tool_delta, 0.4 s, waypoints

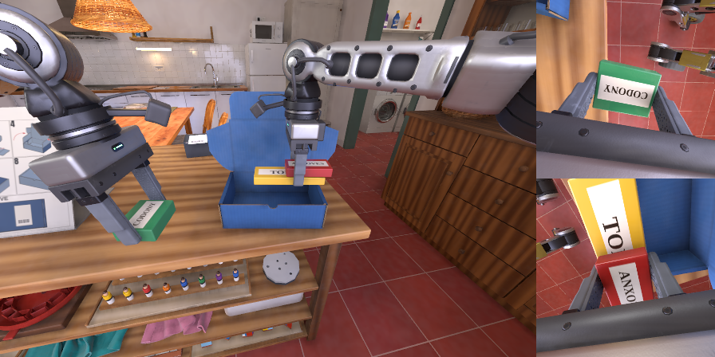R 63 200 372, 0 100 -1, 0 1 100, 53. L -183 191 219, 20 98 0, 0 0 -100, 68. Base. Head 0 30. Camera 344, 0 50 87, 100 0 0

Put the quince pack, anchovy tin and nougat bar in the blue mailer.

R529552547499500500497 L500500500500500500496 B500500500 E500500
